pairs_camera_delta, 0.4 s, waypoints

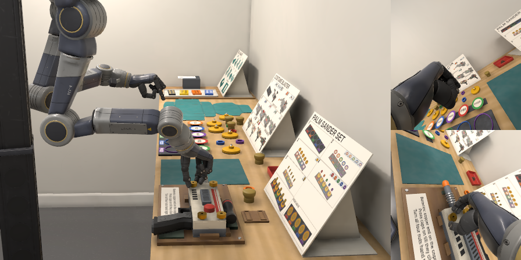R -4 153 1484, -1 96 27, 67 -20 72, 28, tips 15 25 124, 24 68 126, 6 68 126, -10 40 66, -21 39 60. L -127 -123 1887, 64 73 24, -77 62 14, 0, tips 21 -44 80, 17 -48 125, 6 -44 74, -10 -40 66, -22 -39 59. Base. Camera 614, 1 -96 -27

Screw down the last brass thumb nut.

R: position x=-2 y=+1 z=+1 rotation rx=+0.3 ry=-1.9 rz=-0.3 grip=-15 thumb thumb_x=+1 thumb_y=+13 thumb_z=-3 index index_x=-1 index_y=-7 index_z=-1 middle middle_x=+0 middle_y=-7 middle_z=-2 ring ring_x=+0 ring_y=+0 ring_z=-2 little little_x=+0 little_y=+0 little_z=-2 | L: position x=+0 y=+0 z=+0 thumb thumb_x=+0 thumb_y=+0 thumb_z=+1 index index_x=+0 index_y=+0 index_z=+0 middle middle_x=+0 middle_y=+0 middle_z=+0 ring ring_x=+0 ring_y=+0 ring_z=+0 little little_x=+0 little_y=+0 little_z=+0 | base forward=+0 left=+0 turn_left=+0.0
